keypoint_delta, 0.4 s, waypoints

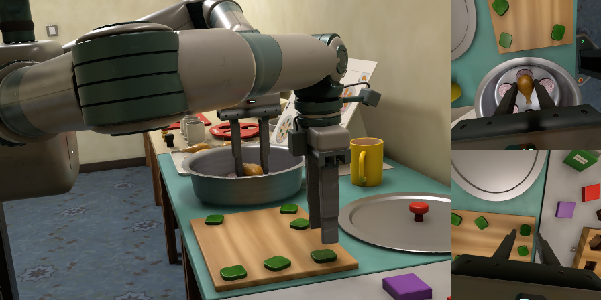R 127 326 778, 0 100 0, 15 0 -99, 52. L 33 321 1115, -1 100 1, -98 0 -21, 44. Base. Camera 391, -2 24 97, 100 7 0

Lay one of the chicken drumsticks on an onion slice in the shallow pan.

R500500501500499500500499500 L502534496506501500497501498 B500500500
